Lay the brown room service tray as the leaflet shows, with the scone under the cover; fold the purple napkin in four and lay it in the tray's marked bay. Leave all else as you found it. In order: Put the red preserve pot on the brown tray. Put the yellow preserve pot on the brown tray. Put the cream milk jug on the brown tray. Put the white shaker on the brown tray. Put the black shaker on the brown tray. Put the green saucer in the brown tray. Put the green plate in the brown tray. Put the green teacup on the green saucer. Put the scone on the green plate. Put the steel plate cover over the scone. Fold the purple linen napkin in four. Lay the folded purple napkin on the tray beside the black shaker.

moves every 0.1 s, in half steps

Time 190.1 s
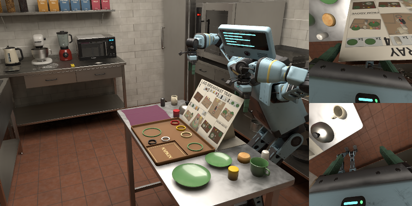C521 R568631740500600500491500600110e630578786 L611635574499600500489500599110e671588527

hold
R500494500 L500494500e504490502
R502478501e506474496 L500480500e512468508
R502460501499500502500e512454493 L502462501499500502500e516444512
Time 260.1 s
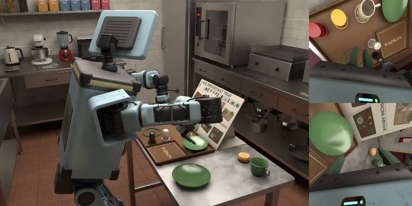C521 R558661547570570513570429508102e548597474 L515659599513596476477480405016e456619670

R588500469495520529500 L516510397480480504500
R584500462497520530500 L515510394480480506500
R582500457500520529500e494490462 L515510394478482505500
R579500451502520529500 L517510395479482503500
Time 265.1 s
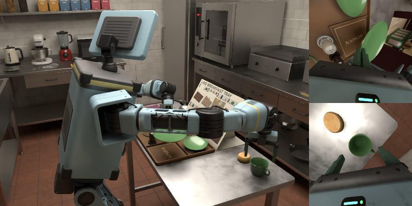C521 R611665501500600500591500459102e546602459 L515656568497574432497432426003e465636659

L472492602500522500500
L471498603499520502500e444480540
L471502603497520501500e443480537
L472502606498520499500
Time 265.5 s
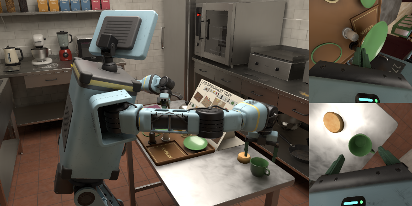C521 R611665501500600500591500459102e546602459 L509655590486574434485432428003e453632667

L471504603498520499500
L471506603497520501500
L472510602499520502500
L474514596500518500500
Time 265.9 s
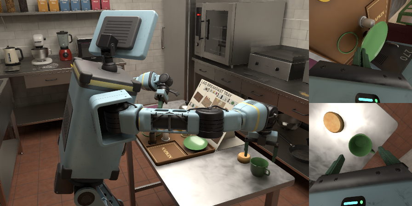C521 R611665501500600500591500459102e546602459 L503657612476574437474432431003e444629672

L483526565498512499500
L492536531497506501500
L496528509
L499512502
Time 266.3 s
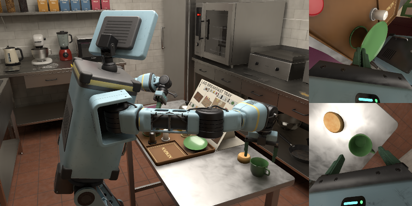C521 R611665501500600500591500459102e546602459 L500663621472573438470432433003e440630673

hold
hold
hold
L500524500496500500500
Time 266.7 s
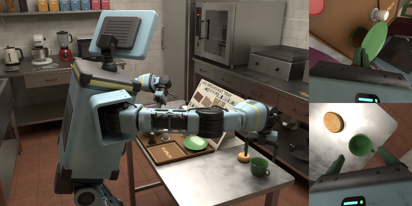C521 R611665501500600500591500459102e546602459 L500664621473573438470432433003e440630673

L497548501494500499500
L496558503493500501500e493516497
L499554502496500500500
L500542500
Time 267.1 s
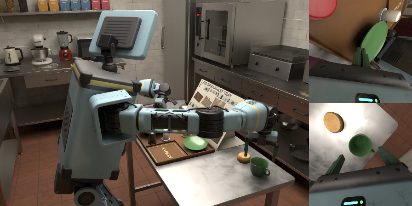C521 R611665501500600500591500459102e546602459 L500676622473572436470430435003e439633672

L498530499
L500518500
L500510500
L500504500
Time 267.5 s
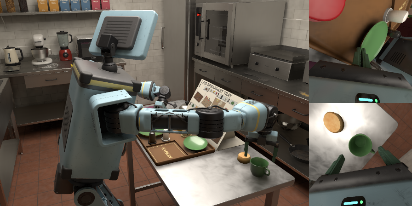C521 R611665501500600500591500459102e546602459 L500680622473572436470430435003e439635671

hold
hold
hold
R491482509500500500460 L499498497500500500510
R478468523500500500460 L498496495
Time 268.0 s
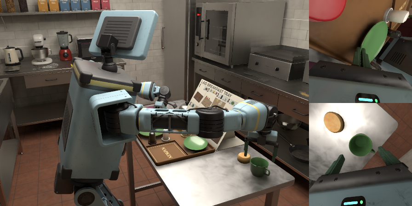C521 R610664502500600500591500459097e546601459 L500680622473572436469431435005e439635671

R456478546500500500460 L497496496
R436504565500500500460e497490492
R426514576500500500460e500492500
R426512578499500502460e502494510 L502498501
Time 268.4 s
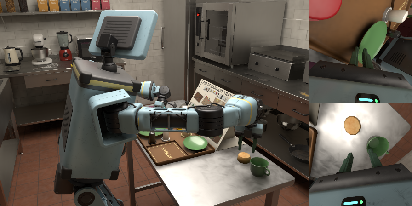C521 R598662514501600500591499459039e545599457 L500679621473572436470431435013e439635671

R425514575e505500518 L502492505
R426512576e505500522 L506482512
R426512578e506500529 L506478516
R426514578e506502534 L507478514
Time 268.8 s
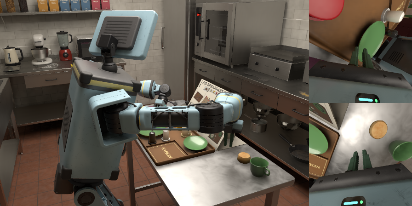C521 R581665531500600500591500459014e547598462 L500676623473572436470430435013e439634671

R426514576e507502541 L505464509
R426514576e506502547 L505450504504500497500
R426514576e505504551 L507448503514498489500
R424512577e504504557 L512454503524498483500
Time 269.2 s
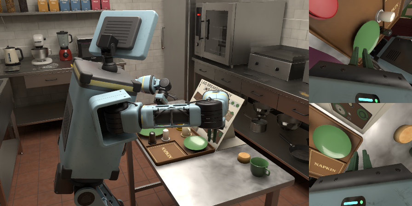C521 R565668547500600500591500459014e548599473 L502667625476576439467435432013e439630673

R425514575e501506563 L515468505529496481500
R431516571e499508562 L517480506530496479500
R454526549e498514546 L516486508530496479500
R475538524 L514488507530496479500
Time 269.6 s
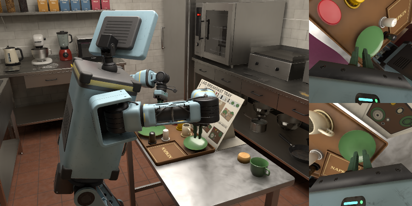C521 R551673561500600499591500459014e548601485 L505662626490590457461457418013e438625675

R492524507 L517484506530496479500
R497512501 L517484506530496479500
L516484508530498479500
L516484508529498481500
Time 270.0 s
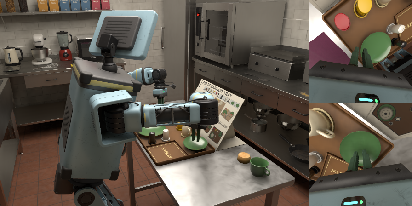C521 R550676562500600500591500459014e548603486 L509658628506598479459483410013e439622675

L513486506526496483500
L509490504519498487500
hold
L502498501
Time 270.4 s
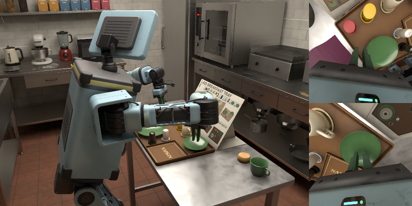C521 R550676562500600500591500459014e548603486 L511656629516598493459500409013e440621675

L500500500500500500500
L500500500
R500502500
R498512499
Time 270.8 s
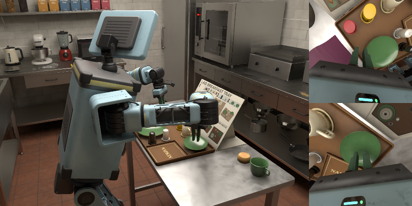C521 R550676562500600500591500459014e548603486 L511656629516598493459500409013e440621675

R498524499
R498526499
R501520498
R500512500
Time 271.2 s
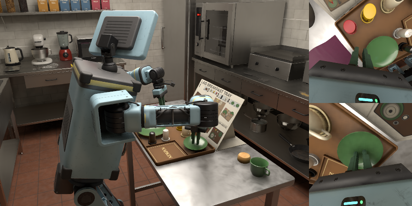C521 R549681562500600500591500459014e548606487 L511656629516598493459500409013e440621675

R500508500
R500508496
R499508493
R498508490
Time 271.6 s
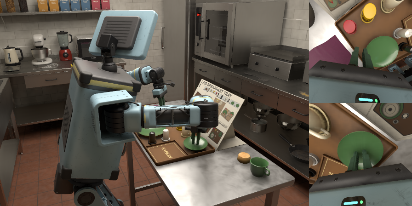C521 R549681561500600501591500459014e548606486 L511656629516598493459500409013e440621675

R498508490
R498508490
R499506493
hold
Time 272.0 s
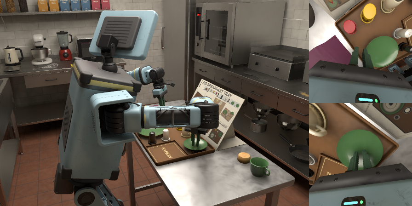C521 R549682560500600500591500459014e548606485 L511656629516598493459500409013e440621675

hold
hold
R504474497
R510450489500500500540e501468485
R532444469500500500540e501464465
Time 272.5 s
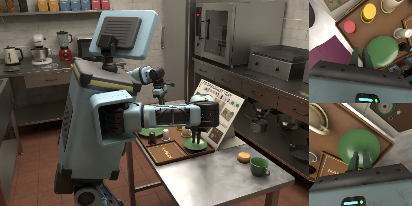C521 R550677559500600500591500459017e548603483 L511656629516598493459500409013e440621675

R556454447500500500540e501474447
R571468430500500500540e499486437
R578478424500500500540e496490438
R578486424500500500540e493496444
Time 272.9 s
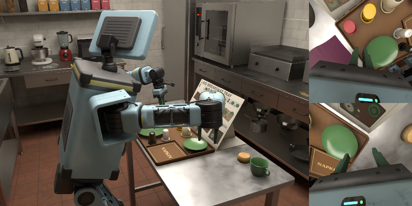C521 R564669545500600500591500459075e548599471 L511656629516598493459500409013e440621675

R578488424500500500527e493498450
R578486424e492498456
R579488422e493498463
R578486424
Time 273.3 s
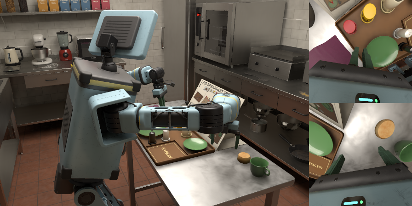C521 R581666529500600500591500459102e546599461 L511656629516598493459500409013e440620675

R578486424
R578486424
R578488424
R577488426e501498503
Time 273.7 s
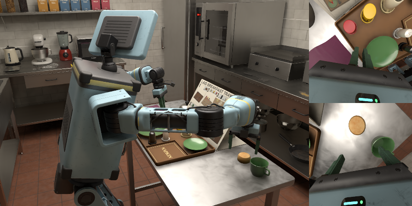C521 R599663513500600500591500459102e545600457 L511656629516598493459500409013e440620675

R573490431e504498511
R552508452
R528526473
R511522490
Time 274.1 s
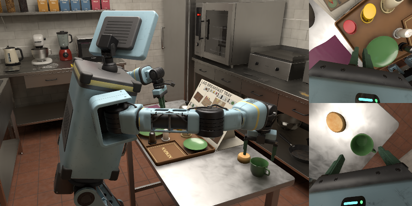C521 R610665502499600500591501459102e546601459 L511656629516598493459500409013e440621675

R504512497
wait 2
R500500500
hold
R500502500
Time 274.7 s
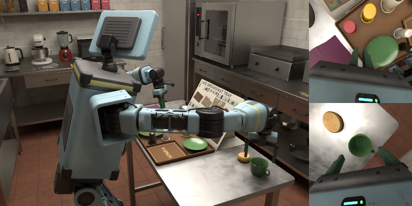C521 R611666501500600500591500459102e546602459 L511656629516598493459500409013e440621675

R503514508
R508528515
R507542512
R505548504
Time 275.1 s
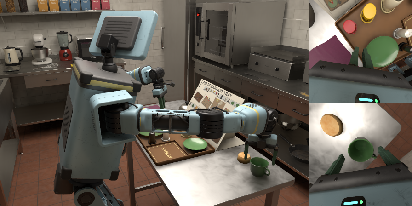C521 R612671504500600500591500459102e547605463 L511656629516598493459500409013e440621675

R502542501
R500530500
R500516500
hold
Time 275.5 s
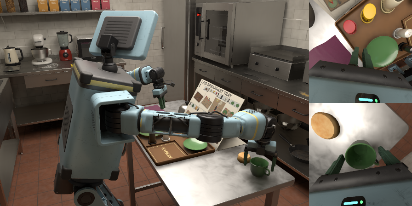C521 R612678504500600500591500459102e547609464 L511656629516598493459500409013e440621675

hold
R500500500500500500466
hold
hold
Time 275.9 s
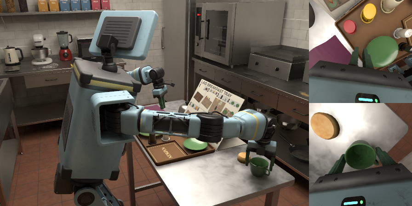C521 R612678504500600500591500459081e547609464 L511656629516598493459500409013e440621675

hold
hold
hold
R499496502
R499476502
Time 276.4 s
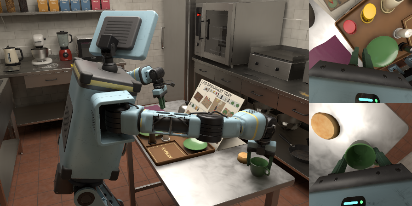C521 R612678504500600500591500459075e547609464 L511656629516599493459500409013e440621675

R496452503
R485432513e496458485
R469428527500502500500e495454482
R448446548e495464482
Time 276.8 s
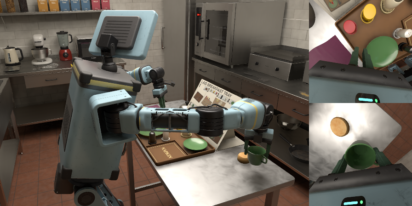C521 R608664508501600500591500458075e547601461 L511656629516598493459500409013e440620675

R432478563499504502500e495480487
R425490569e498488495
R424492572500504500500e499490502
R424492572e502490510
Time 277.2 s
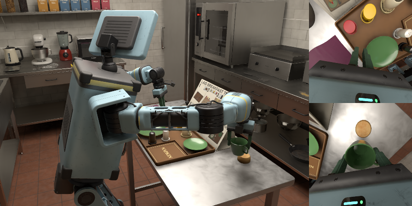C521 R591662523501600500590499456075e546598459 L511656629516598493459500409013e440620675

R424494572501504503500e503490517
R425494570501504503500e504490524
R425492570500504500500e503490530
R425494570e504490537
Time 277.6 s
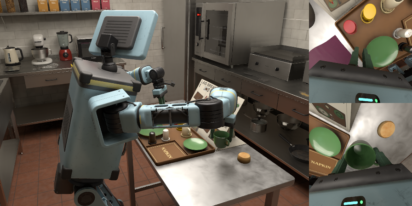C521 R574660537501600500588499453075e547596465 L511656629516598493459500409013e440620675

R425494570502502501500e505494540
R425494570502504501500e505494546
R425494570500504500500e504492553
R425496570499504502500e501492558
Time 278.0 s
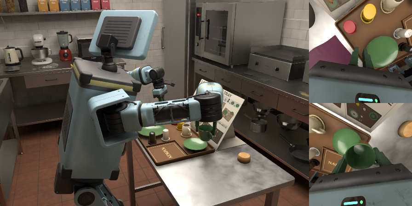C521 R558660552500600500587499451075e548594475 L511656629516599493459500409013e440620675

R430504564e500498555
R453516542500502500500
R478534518
R494528504
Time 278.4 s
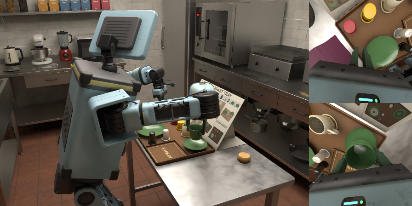C521 R549664560500600499586500450075e548595484 L511656629516598493459500409013e440621675

R500512500
hold
hold
R500512500
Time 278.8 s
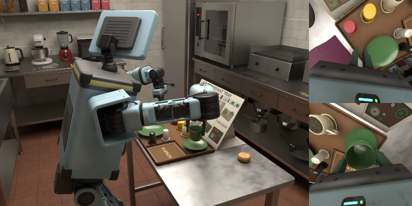C521 R549665560500600500586500450075e548596484 L511656629516598493459500409013e440621675

R499524497
R499528497
R498526499
R498524499
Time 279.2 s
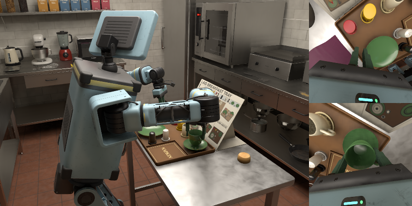C521 R549671560500600500586500450075e548599484 L511656629516598493459500409013e440621675

R498524499
R500520500
R502512501
R500508500
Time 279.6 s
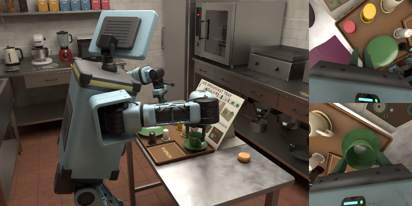C521 R549674560500600500586500450075e548601484 L510656628516598493459500409013e440621675

hold
hold
R500490500500500500500
R500474500e499480497
R502460501e498472499
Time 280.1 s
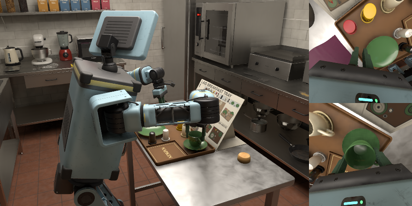C521 R549671560500600500586500450075e548600484 L511656629516599493459500409013e440621675

R500462500
R500476500
R500488500
hold
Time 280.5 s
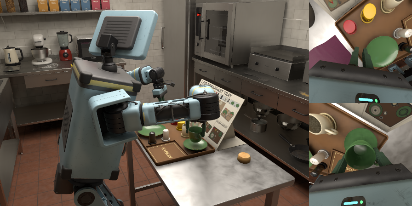C521 R549666560500600500586500450075e548597484 L511656629516598493459500409013e440621675

hold
hold
R502514501
R502528501
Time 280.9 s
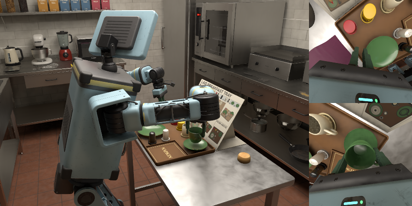C521 R549668560500600500586500450075e548597484 L511656629516598493459500409013e440621675

R503532499
R502526501
R500520500
R498514499
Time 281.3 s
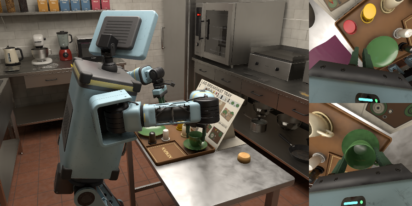C521 R549673560500600500586500450075e548601484 L511656629516598493459500409013e440621675

hold
hold
R500502500500500500520 L518502509501500503537
L538504518502500505500
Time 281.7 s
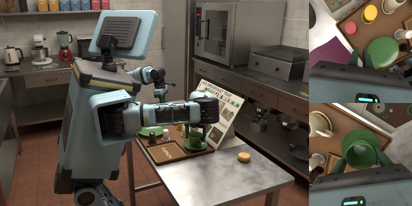C521 R549674560500600500586500450088e548601484 L513656630515599493459500409021e441621675

L560504526504500506500
R500496500 L575506533505500509500
R501476498 L582506537505500509500
R504452495500502500490 L579506535505500509500e567490472
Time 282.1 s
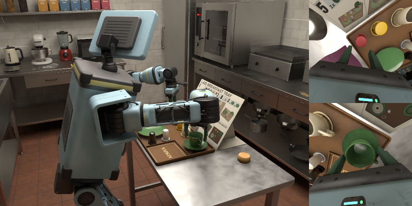C521 R549670560500600500586500450093e548600484 L529657637508600496459499409050e454621670

R523438480500506500500e499462475 L564504528504500506500e554486475
R541438460500512500500 L546502520505500504500
R559454442500518500500 L523500511
R569476433500520500500
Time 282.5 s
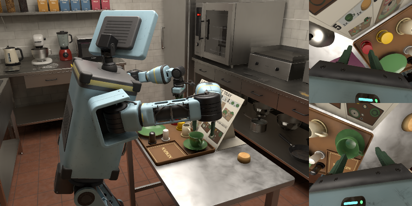C521 R559659550500600500581500441085e548594476 L537658640504600498459500409050e463619666

R574486429500522500500
R576486428500522500500e494494448 L500500500
R577490426500522500500e493494455
R576496428500522500500e494500462
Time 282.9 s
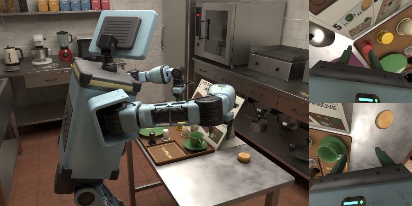C521 R576657535500600500570500428085e547593464 L537658640505600498459500409050e463619666

R575506427500522500500e494506466
R575510427500522500500
R574514429498522499500
R572524428498522499500
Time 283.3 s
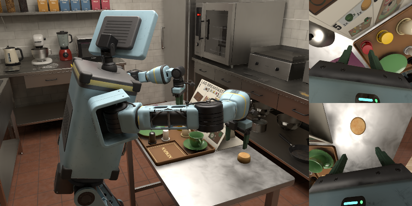C521 R592659519500600500557500418085e546596458 L537658640505600498459500409050e463619666

R574526429500522500500
R573528431500522500500
R570530431499520497500e506514512
R567530434499520497500
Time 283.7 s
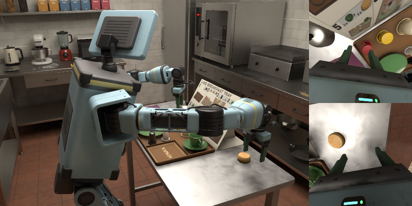C521 R608666504500600500543500410085e546600459 L537658640505600498459500409050e463619666

R556522447499518497500
R540518462498512499500
R523508480500506500500
hold
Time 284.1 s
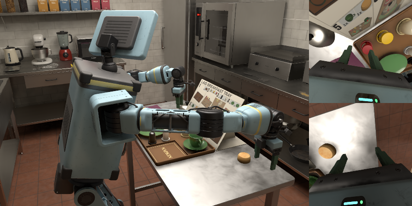C521 R616669498499600500536500407085e547604463 L537658640505600498459500409050e463619666

hold
hold
hold
B500504500
B500510500
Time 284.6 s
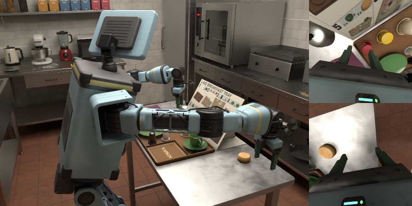C521 R615669498500600500536500407085e547604463 L537658641505600498459500409050e463619666

B500517499
B500524499
B500529499
B501532499
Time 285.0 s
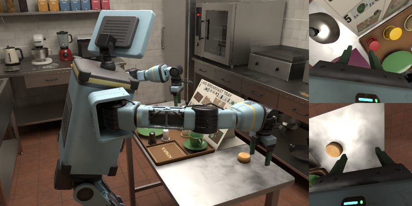C521 R612669506500600500536500407085e543604472 L534658649505600498459500409050e459619675

B501533498
B500533498
B500532498
R499500497 B500529499
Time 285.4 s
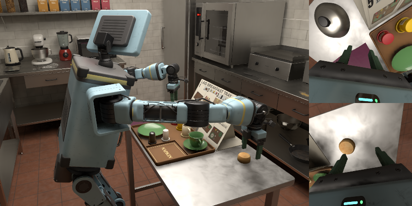C521 R607669519500600500535500406085e538604485 L529658662505600498459500409050e455619688

B500524499
B500517499
B500510499
hold
